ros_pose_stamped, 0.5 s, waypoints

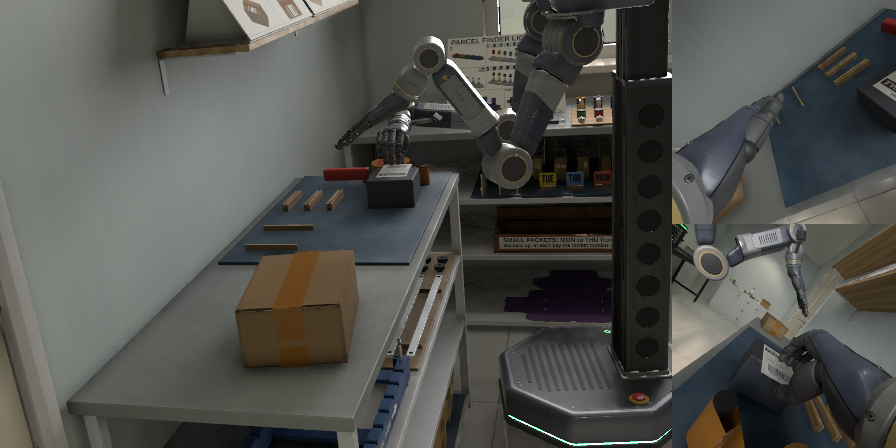R 489 -49 91, 9 64 -77, 12 76 64, 34, tips 15 23 124, 21 71 125, 4 72 125, -12 72 121, -28 74 109. L 499 256 209, 0 0 -100, -99 15 0, 30, tips 55 -104 74, 27 -144 97, 5 -153 102, -17 -145 97, -40 -123 85. Base. Camera 399 2018 668, 12 -94 -33, -99 -9 -11
right_pose: {position: {x: 0.4890, y: -0.0488, z: 0.0907}, orientation: {x: 0.070, y: 0.937, z: 0.342, w: 0.024}}
right_gripper: {position: 0.0335}
right_thumb: {thumb_x: 0.0153, thumb_y: 0.0230, thumb_z: 0.1243}
right_index: {index_x: 0.0211, index_y: 0.0713, index_z: 0.1249}
right_middle: {middle_x: 0.0043, middle_y: 0.0716, middle_z: 0.1251}
right_ring: {ring_x: -0.0123, ring_y: 0.0715, ring_z: 0.1214}
right_little: {little_x: -0.0276, little_y: 0.0738, little_z: 0.1093}
left_pose: {position: {x: 0.4995, y: 0.2564, z: 0.2088}, orientation: {x: 0.650, y: -0.760, z: 0.000, w: 0.000}}
left_gripper: {position: 0.0297}
left_thumb: {thumb_x: 0.0550, thumb_y: -0.1039, thumb_z: 0.0745}
left_index: {index_x: 0.0266, index_y: -0.1438, index_z: 0.0969}
left_middle: {middle_x: 0.0048, middle_y: -0.1535, middle_z: 0.1020}
left_ring: {ring_x: -0.0174, ring_y: -0.1451, ring_z: 0.0974}
left_little: {little_x: -0.0399, little_y: -0.1230, little_z: 0.0854}
base: {forward: 0.0000, left: 0.0000, turn_left: 0.000}

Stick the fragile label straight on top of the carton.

right_pose: {position: {x: 0.4898, y: -0.0447, z: 0.0912}, orientation: {x: 0.066, y: 0.938, z: 0.339, w: 0.026}}
right_gripper: {position: 0.0265}
right_thumb: {thumb_x: 0.0153, thumb_y: 0.0269, thumb_z: 0.1243}
right_index: {index_x: 0.0211, index_y: 0.0678, index_z: 0.1249}
right_middle: {middle_x: 0.0043, middle_y: 0.0676, middle_z: 0.1251}
right_ring: {ring_x: -0.0123, ring_y: 0.0670, ring_z: 0.1214}
right_little: {little_x: -0.0276, little_y: 0.0693, little_z: 0.1093}
left_pose: {position: {x: 0.4997, y: 0.2561, z: 0.2086}, orientation: {x: 0.650, y: -0.760, z: 0.000, w: 0.000}}
left_thumb: {thumb_x: 0.0553, thumb_y: -0.1038, thumb_z: 0.0745}
left_index: {index_x: 0.0272, index_y: -0.1426, index_z: 0.0966}
left_ring: {ring_x: -0.0173, ring_y: -0.1451, ring_z: 0.0975}
base: {forward: 0.0002, left: 0.0001, turn_left: 0.000}
